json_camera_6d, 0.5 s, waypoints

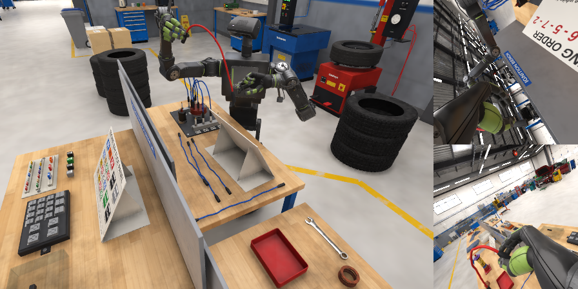R -129 -433 928, 78 59 -20, -50 41 -76, 10, tips 15 34 124, 24 58 125, 6 59 125, -10 43 56, -22 42 51. L 118 -234 1035, -71 49 -50, 70 43 -57, 26, tips 15 -26 125, 24 -67 125, 6 -67 125, -10 -40 66, -22 -39 59. Base. Camera 1708, 0 -81 -59
{"right": {"position": [-0.129, -0.433, 0.928], "rotation": [0.364, -0.696, -0.619, -0.505, 0.411, -0.759], "gripper": 0.010, "thumb": [0.015, 0.034, 0.124], "index": [0.024, 0.058, 0.125], "middle": [0.006, 0.059, 0.125], "ring": [-0.010, 0.043, 0.056], "little": [-0.022, 0.042, 0.051]}, "left": {"position": [0.118, -0.234, 1.035], "rotation": [0.059, 0.757, 0.651, 0.700, 0.434, -0.567], "gripper": 0.026, "thumb": [0.015, -0.026, 0.125], "index": [0.024, -0.067, 0.125], "middle": [0.006, -0.067, 0.125], "ring": [-0.010, -0.040, 0.066], "little": [-0.022, -0.039, 0.059]}, "base": [0.000, 0.000, 0.000]}

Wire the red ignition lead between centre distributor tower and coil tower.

{"right": {"position": [-0.129, -0.433, 0.928], "rotation": [0.363, -0.696, -0.620, -0.505, 0.412, -0.758], "gripper": 0.000, "thumb": [0.017, 0.052, 0.118], "index": [0.022, 0.049, 0.122], "middle": [0.005, 0.051, 0.121], "ring": [-0.010, 0.042, 0.056], "little": [-0.021, 0.041, 0.051]}, "left": {"position": [0.089, -0.221, 0.988], "rotation": [0.248, 0.803, 0.542, 0.665, 0.266, -0.698], "gripper": 0.030, "thumb": [0.015, -0.024, 0.125], "index": [0.024, -0.069, 0.125], "middle": [0.006, -0.069, 0.125], "ring": [-0.010, -0.040, 0.066], "little": [-0.022, -0.039, 0.059]}, "base": [0.000, 0.000, 0.000]}
